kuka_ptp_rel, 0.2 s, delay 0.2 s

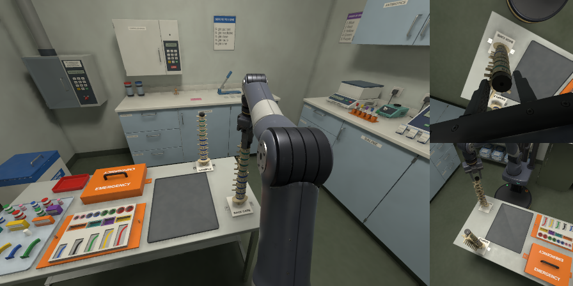R joints 13 31 48 0 102 125, 542 -111 393, 0 0 -100, -67 74 0, 42. Torso joints 433. Base. Head -12 32. Camera 29 134 740, 83 -18 -53, -21 -98 0

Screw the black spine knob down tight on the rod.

PTP_REL {A1 -0.01, A2 0.13, A3 -2.20, A4 0.00, A5 2.07, A6 0.01}
GRIP(60.0)
